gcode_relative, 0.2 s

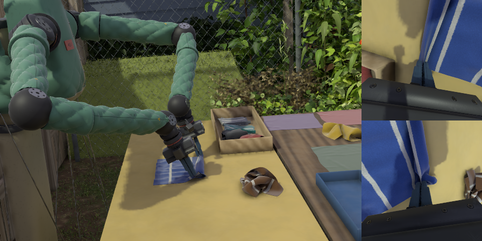R 640 -408 28, 41 0 -91, 91 -1 41, 2. L 662 -187 23, 32 0 -95, -95 1 -32, 3. Base. Camera 716 -2038 679, -6 96 -27, 100 4 -8

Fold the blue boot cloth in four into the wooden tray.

T1 G91 G1 X0.3 Y0.3 Z-4.3 A-0.2 B5.0 C0.0 S0.0
T2 G91 G1 X0.1 Y-0.4 Z-2.3 A-0.2 B3.2 C0.0 S5.7
